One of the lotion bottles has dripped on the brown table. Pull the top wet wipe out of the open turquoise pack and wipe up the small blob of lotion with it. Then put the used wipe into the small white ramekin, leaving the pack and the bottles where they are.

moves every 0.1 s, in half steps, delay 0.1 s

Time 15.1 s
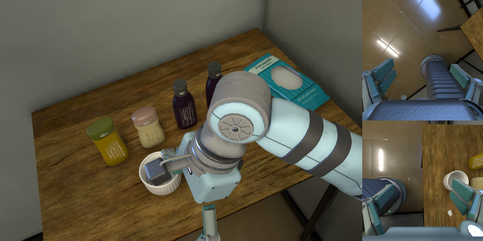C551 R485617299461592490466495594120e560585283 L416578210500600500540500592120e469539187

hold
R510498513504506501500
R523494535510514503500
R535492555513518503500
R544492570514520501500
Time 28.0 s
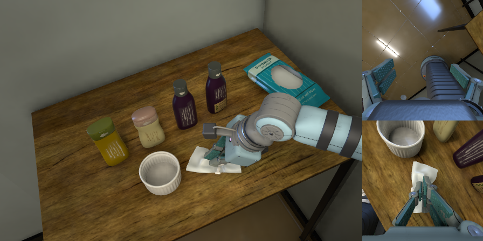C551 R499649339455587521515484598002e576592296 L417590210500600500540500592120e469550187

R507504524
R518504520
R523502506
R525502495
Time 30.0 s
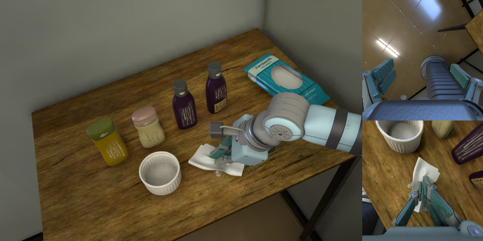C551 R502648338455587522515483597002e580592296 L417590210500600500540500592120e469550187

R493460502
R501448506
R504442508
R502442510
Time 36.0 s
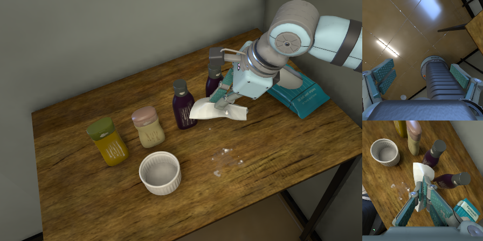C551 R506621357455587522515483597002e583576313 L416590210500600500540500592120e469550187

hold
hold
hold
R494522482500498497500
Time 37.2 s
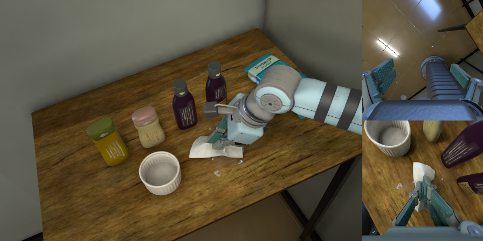C551 R502647346457588519511485598002e576589301 L416590210500600500540500592120e469551187

R499516492
R495506493
R493504496
R492504506
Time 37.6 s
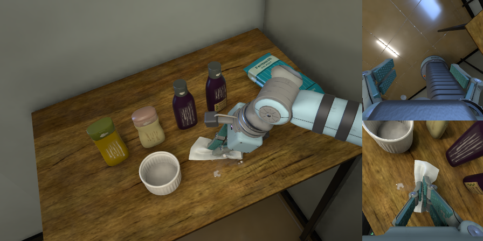C551 R502649345457588520511483598002e575590299 L417590210500600500540500592120e469550187

R496504515
R506504515
R516504508
R517504496
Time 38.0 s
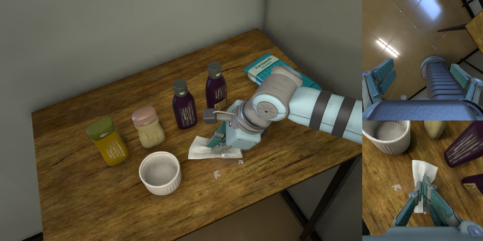C551 R502649346457588519511484598002e575589301 L416590210500600500540500592120e469551187

R511504486
R500502484
R493496486
R493478489
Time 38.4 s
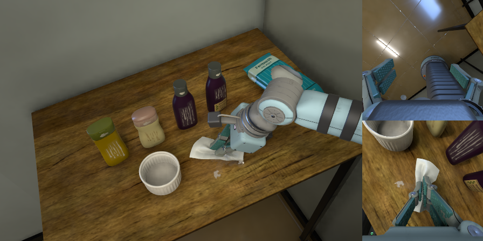C551 R503648344457588520511484598002e577590299 L417590210500600500540500592120e469550187

R499458494
R505444497
R511442493
R524458483
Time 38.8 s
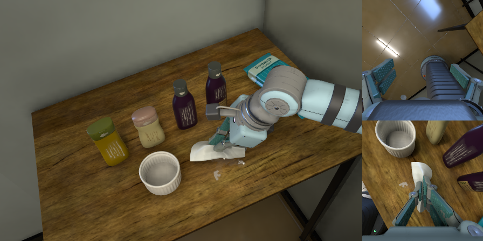C551 R504638342457588520512484598002e582587302 L416590210500600500540500592120e469550187

R533482475
R528514479
R517540488
R511552493
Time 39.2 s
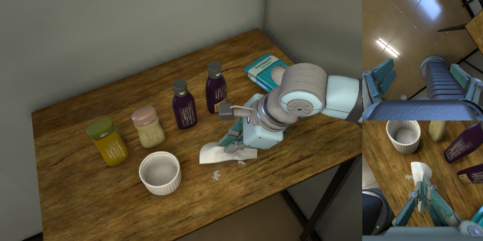C551 R509640338457588519511484598002e588586302 L417590210500600500540500592120e469550187

R507552495
R505540494
R504526493
R499514492
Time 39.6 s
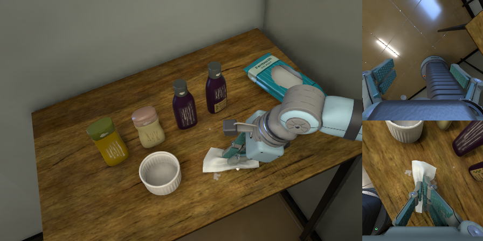C551 R510649337457588519511484598002e587590298 L416590210500600500540500592120e469550187

R495504493
R493504505
R496504515
R505504512
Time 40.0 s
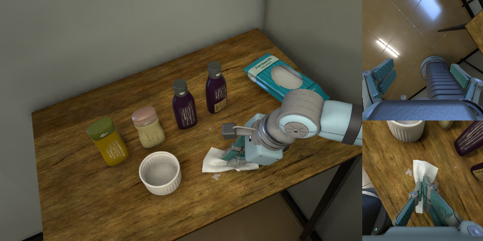C551 R509649338457588519511484598002e586590298 L417590210500600500540500592120e469551187

R513504506
R512504495
R507502485
R499496486
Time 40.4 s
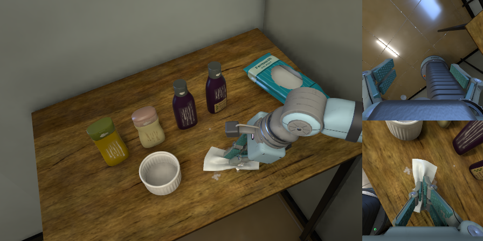C551 R511649337457588520511484598002e589589298 L416590210500600500540500592120e469550187

R490488490
R485466493
R487448494
R487442494
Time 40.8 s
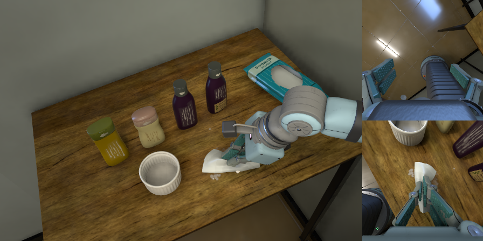C551 R509642335457588520512484598002e588589299 L416590210500600500540500592120e469550187

R482446490
R463466482
R447492477
R456522482
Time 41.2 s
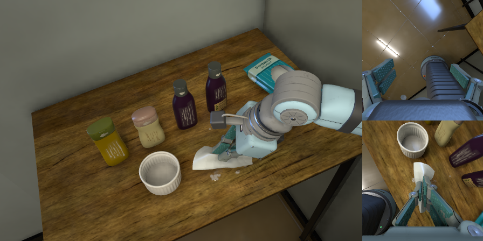C551 R502635332457588519511484598002e581590298 L417590210500600500540500592120e469551187

R475542490
R487550494
R493548496
R495540503
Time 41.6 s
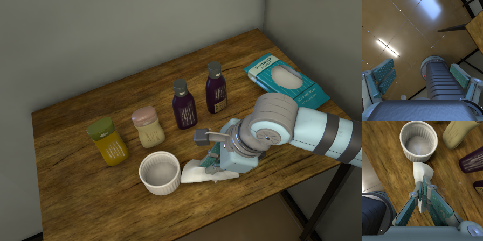C551 R497645330457588519511485598002e575594292 L416590210500600500540500592120e469551187

R495528512
R495514522
R497504529
R498504534
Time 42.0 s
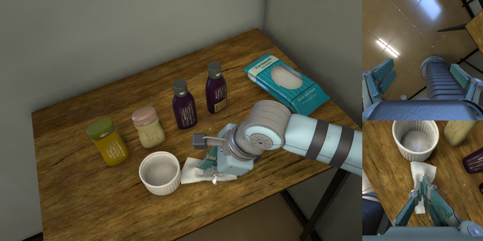C551 R496649334457588519511485598002e572594293 L417590210500600500540500592120e469551187

R499504536
R496502536
R498500534
R500482526
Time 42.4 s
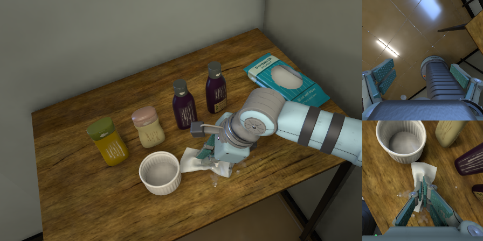C551 R495649341457588519511485598002e569591297 L417590210500600500540500592120e469551187

R503462518
R504446511
R505438509
R510438513
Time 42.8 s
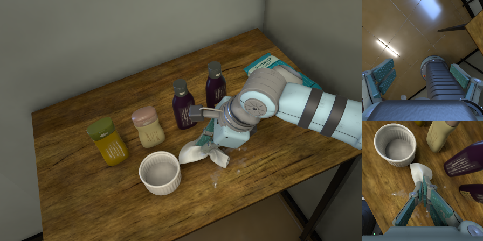C551 R496638344457588520512484598002e572588301 L416590210500600500540500592120e469550187

R515440523
R525448539
R536456553
R538464557
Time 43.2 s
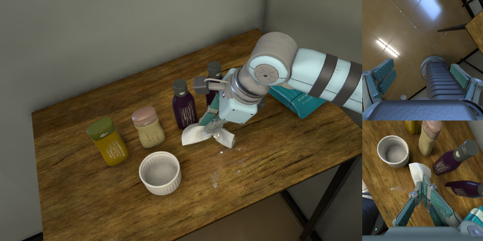C551 R501627352457588519511484598002e577581309 L416590210500600500540500592120e469550187

R532474547
R518486525
R506496508
R500500500
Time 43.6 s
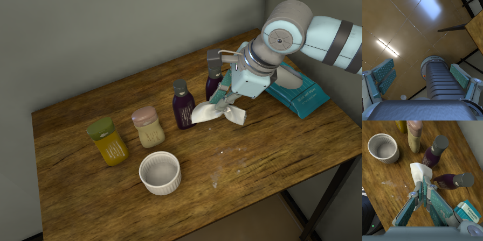C551 R506624358457588519511484598002e580577313 L417590210500600500540500592120e469550187

hold
hold
hold
hold
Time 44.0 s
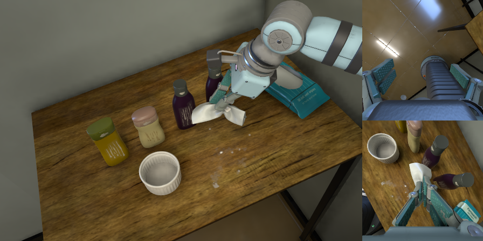C551 R506624358457588519511484598002e580577313 L416590210500600500540500592120e469550187

hold
hold
hold
hold
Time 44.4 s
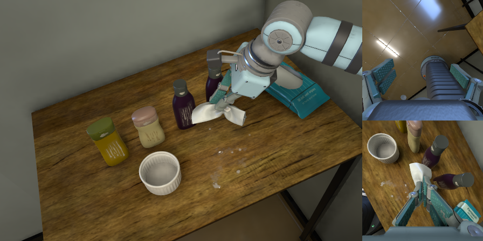C551 R506624358457588519511484598002e580577313 L416590210500600500540500592120e469550187

hold
hold
hold
hold
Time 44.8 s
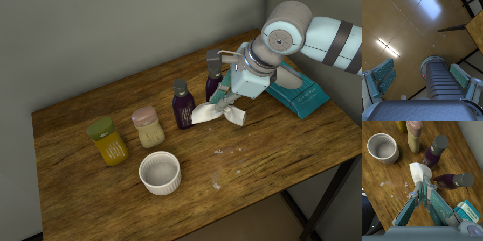C551 R506624358457588519511484598002e580577313 L416590210500600500540500592120e469550187

hold
hold
hold
hold
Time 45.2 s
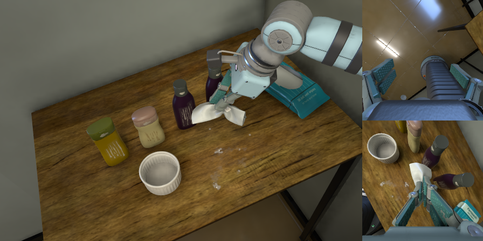C551 R506624358457588519511484598002e580577313 L416590210500600500540500592120e469550187

hold
hold
hold
hold
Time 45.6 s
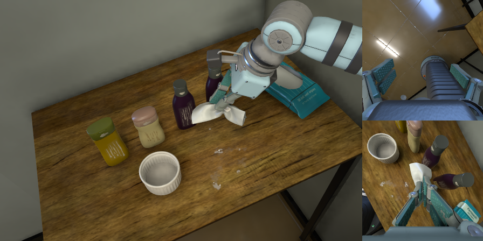C551 R506624358457588519511484598002e580577313 L416590210500600500540500592120e469550187

hold
hold
hold
hold
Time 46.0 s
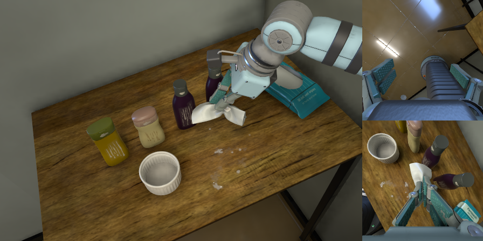C551 R506624358457588519511484598002e580577313 L416590210500600500540500592120e469550187

hold
hold
hold
hold
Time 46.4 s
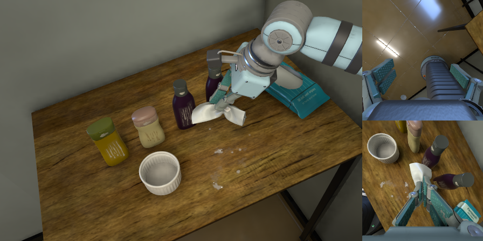C551 R506624358457588519511484598002e580577313 L416590210500600500540500592120e469550187

hold
hold
hold
hold
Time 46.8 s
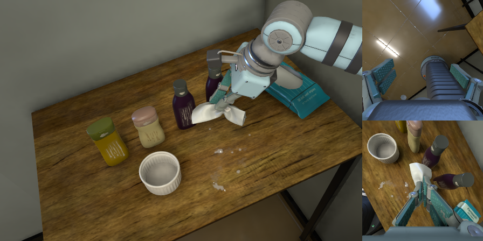C551 R506624358457588519511484598002e580577313 L416590210500600500540500592120e469550187

hold
hold
hold
hold
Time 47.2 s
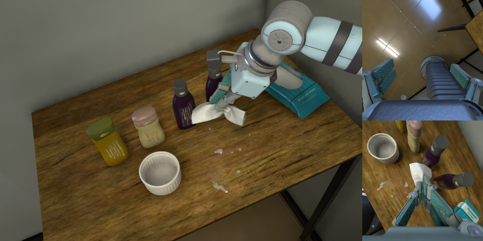C551 R506624358457588519511484598002e580577313 L416590210500600500540500592120e469550187

hold
hold
hold
hold
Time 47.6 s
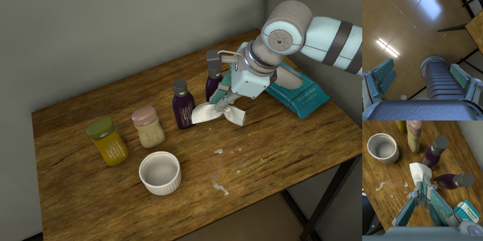C551 R506624358457588519511484598002e580577313 L416590210500600500540500592120e469550187

hold
hold
hold
hold
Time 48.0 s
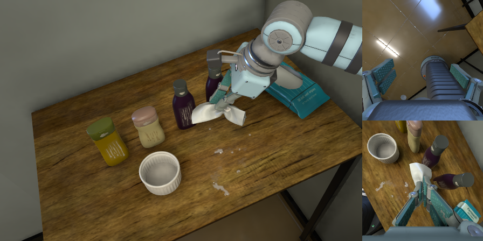C551 R506624358457588519511484598002e580577313 L416590210500600500540500592120e469550187

hold
hold
hold
hold
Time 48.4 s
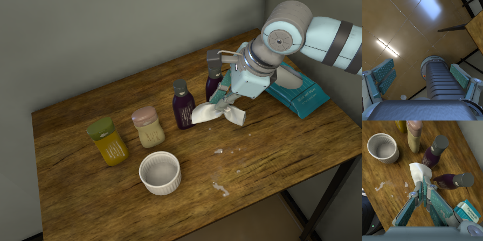C551 R506624358457588519511484598002e580577313 L416590210500600500540500592120e469550187

hold
hold
hold
hold
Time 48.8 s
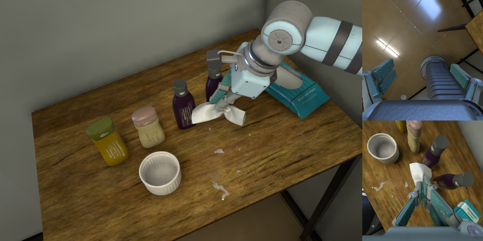C551 R506624358457588519511484598002e580577313 L416590210500600500540500592120e469550187

hold
hold
hold
hold
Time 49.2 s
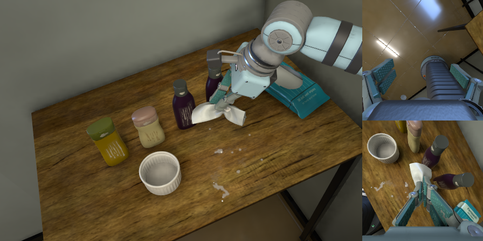C551 R506624358457588519511484598002e580577313 L416590210500600500540500592120e469550187

hold
hold
hold
hold
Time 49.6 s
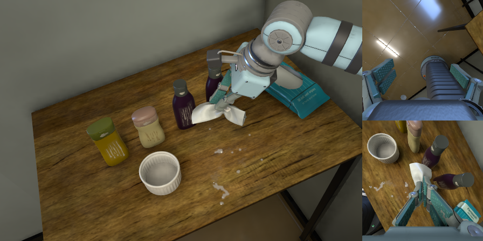C551 R506624358457588519511484598002e580577313 L416590210500600500540500592120e469550187

hold
hold
hold
hold
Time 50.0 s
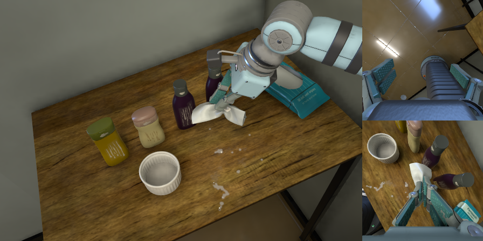C551 R506624358457588519511484598002e580577313 L416590210500600500540500592120e469550187

hold
hold
hold
hold
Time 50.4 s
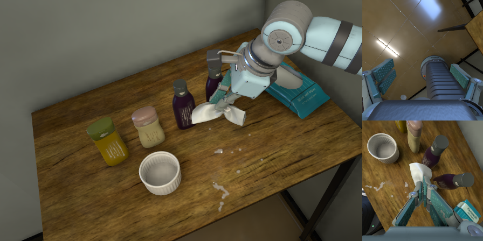C551 R506624358457588519511484598002e580577313 L416590210500600500540500592120e469550187

hold
hold
hold
hold
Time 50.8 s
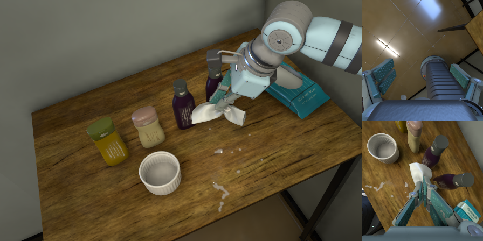C551 R506624358457588519511484598002e580577313 L416590210500600500540500592120e469550187

hold
R508516478500494500500
R517536457500490500500
R521554453500490500500
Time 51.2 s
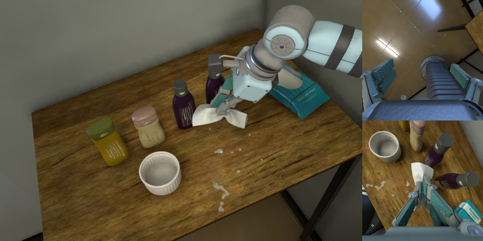C551 R507628354457588518508483598002e584578311 L416590210500600500540500592120e469550187

R517562460497492500500
R513568472
R509568479500498500500
R506560487
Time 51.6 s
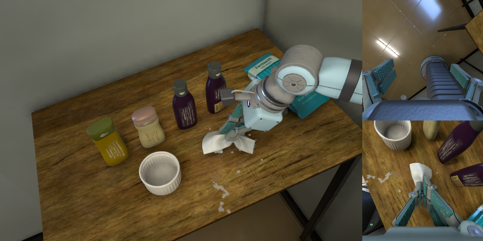C551 R510642347456588516504485599002e586584306 L417590210500600500540500592120e469551187

R502554488
R488532493
R475510495
R468504497
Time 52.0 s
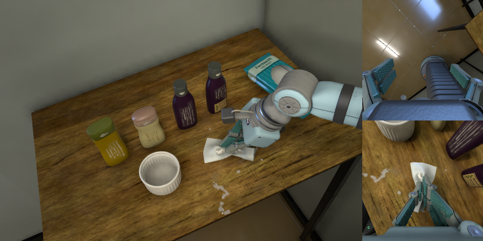C551 R508649345456588516504484599002e581587302 L417590210500600500540500592120e469550187

R465504502
R466504506
R468504507
R469504500
